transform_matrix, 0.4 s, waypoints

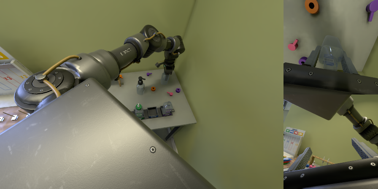R 155 172 263, 14 85 50, 78 -41 47, 110. L 666 313 77, 0 0 -100, 72 69 0, 53. Base. Head 43 56. Camera 102 48 707, 41 38 -83, 68 -73 0
right matrix: -0.606 0.782 0.143 0.155 -0.327 -0.409 0.852 0.172 0.725 0.469 0.504 0.263; gripper: 0.110
left matrix: -0.691 0.723 -0.002 0.666 0.723 0.691 -0.002 0.313 0.000 -0.003 -1.000 0.077; gripper: 0.053
base: 0.000 0.000 0.000
head: 0.749 0.984

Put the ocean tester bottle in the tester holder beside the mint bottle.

left matrix: -0.642 0.766 -0.004 0.652 0.766 0.642 -0.001 0.309 0.002 -0.004 -1.000 0.110; gripper: 0.051
head: 0.748 0.984
